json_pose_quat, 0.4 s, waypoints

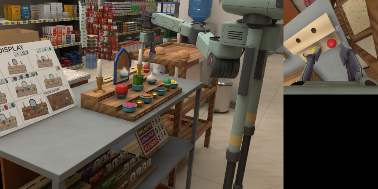R 780 -371 103, -1 1 -100, -50 -87 -1, 56. Base. Camera -89 1247 475, 46 -83 -31, -87 -50 5
{"arm": {"position": [0.780, -0.371, 0.103], "rotation": [0.005, -0.966, 0.259, 0.005], "gripper": 0.056}, "base": [0.000, 0.000, 0.000]}

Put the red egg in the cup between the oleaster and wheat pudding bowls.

{"arm": {"position": [0.780, -0.373, 0.040], "rotation": [0.000, -0.966, 0.259, 0.000]}}
